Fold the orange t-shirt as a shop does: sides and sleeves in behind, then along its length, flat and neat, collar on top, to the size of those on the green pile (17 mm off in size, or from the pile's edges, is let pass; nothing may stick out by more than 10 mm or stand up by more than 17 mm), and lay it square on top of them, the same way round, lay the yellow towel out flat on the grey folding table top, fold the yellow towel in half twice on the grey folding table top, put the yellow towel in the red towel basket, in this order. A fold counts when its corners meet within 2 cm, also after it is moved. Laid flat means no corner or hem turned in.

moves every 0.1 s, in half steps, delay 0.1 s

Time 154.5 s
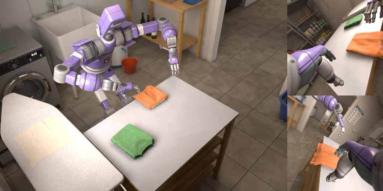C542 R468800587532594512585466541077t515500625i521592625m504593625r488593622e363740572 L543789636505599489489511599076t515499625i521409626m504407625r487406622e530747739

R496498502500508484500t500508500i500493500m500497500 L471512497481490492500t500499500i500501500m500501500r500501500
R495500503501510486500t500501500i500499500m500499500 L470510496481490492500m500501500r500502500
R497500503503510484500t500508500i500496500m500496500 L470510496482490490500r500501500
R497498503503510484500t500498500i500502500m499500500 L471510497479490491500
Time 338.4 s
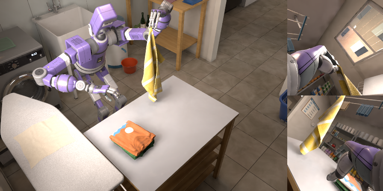C542 R441784562565574483572433481072t515503624i521591626m504590625r488591622e320758590 L504675591468557424522582553000t516456624i522448626m505457622r487453622e505730671

hold
hold
hold
hold
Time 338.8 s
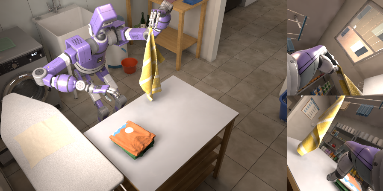C542 R441784562565574483572433481072t515503624i521591626m504590625r488591622e320758590 L504675591468557424522582553000t516456624i522448626m505457622r487453622e505730671

hold
hold
hold
hold
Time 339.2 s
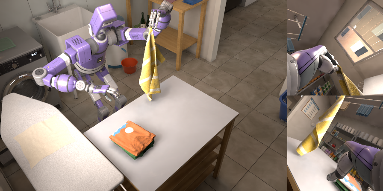C542 R441784562565574483572433481072t515503624i521591626m504590625r488591622e320758590 L504675591468557424522582553000t516456624i522448626m505457622r487453622e505730671

hold
hold
hold
hold
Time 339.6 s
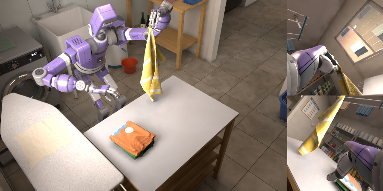C542 R441784562565574483572433481072t515503624i521591626m504590625r488591622e320758590 L504675591468557424522582552000t516456624i522448626m505457622r487453622e505730671

hold
hold
hold
hold
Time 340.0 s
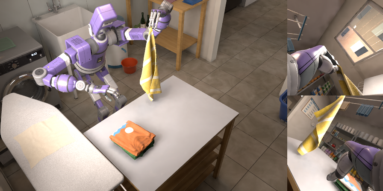C542 R441784562565574483572433481072t515503624i521591626m504590625r488591622e320758590 L504675591468557424522582553000t516456624i522448626m505457622r487453622e505730671

hold
hold
hold
hold
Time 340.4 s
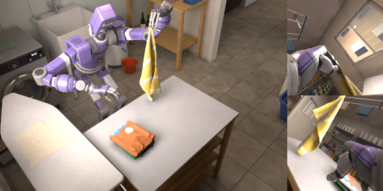C542 R441784562565574483572433481072t515503624i521591626m504590625r488591622e320758590 L504675591468557424522582553000t516456624i522448626m505457622r487453622e505730671

hold
hold
hold
hold
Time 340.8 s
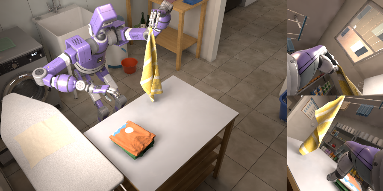C542 R441784562565574483572433481072t515503624i521591626m504590625r488591622e320758590 L504675591468557424522582553000t516456624i522448626m505457622r487453622e505730671

hold
hold
R507500498504500501500
R511498493510498503500
